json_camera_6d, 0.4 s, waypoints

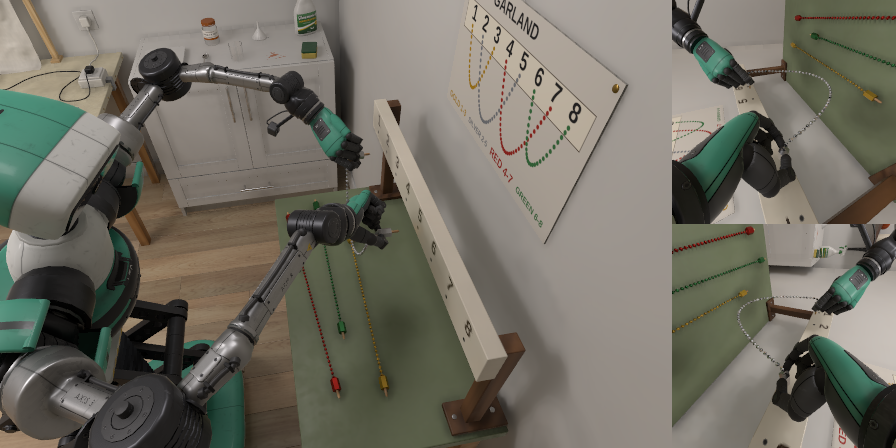R 94 19 825, 79 36 49, -18 -63 76, 4, tips 18 33 107, 19 59 108, 6 45 62, -10 43 56, -22 42 51. L 54 -155 989, 76 25 60, -19 -80 57, 4, tips 18 -33 107, 19 -59 108, 6 -45 63, -10 -43 56, -22 -42 51. Base. Camera 869, -2 -68 -73
{"right": {"position": [0.094, 0.019, 0.825], "rotation": [-0.584, 0.686, 0.435, -0.177, -0.630, 0.756], "gripper": 0.004, "thumb": [0.018, 0.033, 0.107], "index": [0.019, 0.059, 0.108], "middle": [0.006, 0.045, 0.062], "ring": [-0.010, 0.043, 0.056], "little": [-0.022, 0.042, 0.051]}, "left": {"position": [0.054, -0.155, 0.989], "rotation": [-0.616, 0.549, 0.565, -0.188, -0.799, 0.571], "gripper": 0.004, "thumb": [0.018, -0.033, 0.107], "index": [0.019, -0.059, 0.108], "middle": [0.006, -0.045, 0.063], "ring": [-0.010, -0.043, 0.056], "little": [-0.022, -0.042, 0.051]}, "base": [0.000, 0.000, 0.000]}

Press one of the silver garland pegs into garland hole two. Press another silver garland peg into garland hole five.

{"right": {"position": [0.115, 0.011, 0.829], "rotation": [-0.571, 0.705, 0.420, -0.227, -0.628, 0.745], "gripper": 0.000, "thumb": [0.020, 0.049, 0.097], "index": [0.022, 0.044, 0.098], "middle": [0.006, 0.045, 0.062], "ring": [-0.010, 0.043, 0.055], "little": [-0.022, 0.042, 0.051]}, "left": {"position": [0.077, -0.159, 0.989], "rotation": [-0.618, 0.522, 0.588, -0.133, -0.806, 0.577], "gripper": 0.000, "thumb": [0.019, -0.050, 0.097], "index": [0.022, -0.043, 0.098], "middle": [0.006, -0.045, 0.063], "ring": [-0.010, -0.044, 0.055], "little": [-0.022, -0.042, 0.051]}, "base": [0.000, 0.000, 0.000]}
